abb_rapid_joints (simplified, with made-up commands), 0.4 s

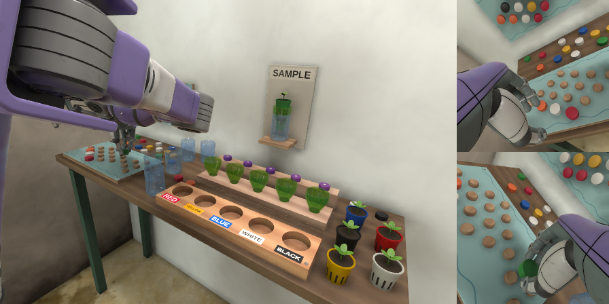R joints 93 7 -88 102 -149 87 -101, 460 124 882, 0 -1 -100, 97 24 0, 24, tips 15 27 124, 24 66 125, 7 66 125, -10 43 56. L joints 114 95 -95 134 58 -57 48, 414 332 967, 0 0 -100, -100 0 0, 33, tips 15 -23 124, 24 -70 125, 6 -71 126, -10 -41 65. Torso joints 430. Base. Camera -156 -465 1189, 89 29 -36, 32 -95 4
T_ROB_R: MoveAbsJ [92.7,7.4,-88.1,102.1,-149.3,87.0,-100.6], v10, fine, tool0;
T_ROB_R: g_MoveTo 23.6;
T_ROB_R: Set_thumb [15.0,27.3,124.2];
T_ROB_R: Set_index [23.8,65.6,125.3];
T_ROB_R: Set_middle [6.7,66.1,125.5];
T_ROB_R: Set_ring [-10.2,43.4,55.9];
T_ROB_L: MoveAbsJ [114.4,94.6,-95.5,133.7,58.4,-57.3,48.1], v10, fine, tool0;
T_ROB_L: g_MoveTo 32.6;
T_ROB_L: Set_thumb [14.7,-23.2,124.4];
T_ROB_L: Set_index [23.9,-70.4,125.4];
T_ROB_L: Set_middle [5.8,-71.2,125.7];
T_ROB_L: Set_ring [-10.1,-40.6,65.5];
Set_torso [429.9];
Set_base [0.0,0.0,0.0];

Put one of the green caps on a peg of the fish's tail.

T_ROB_R: MoveAbsJ [90.3,6.7,-90.7,98.7,-152.3,82.6,-100.3], v80, fine, tool0;
T_ROB_R: g_MoveTo 9.4;
T_ROB_R: Set_thumb [14.9,31.2,123.2];
T_ROB_R: Set_index [22.8,62.6,124.3];
T_ROB_R: Set_middle [6.7,64.0,124.4];
T_ROB_R: Set_ring [-10.2,42.4,57.9];
T_ROB_L: MoveAbsJ [114.4,94.7,-95.5,133.6,58.5,-57.2,48.0], v10, fine, tool0;
T_ROB_L: Set_thumb [14.9,-23.2,124.4];
T_ROB_L: Set_ring [-10.1,-40.6,65.6];
Set_base [0.1,0.1,0.0];
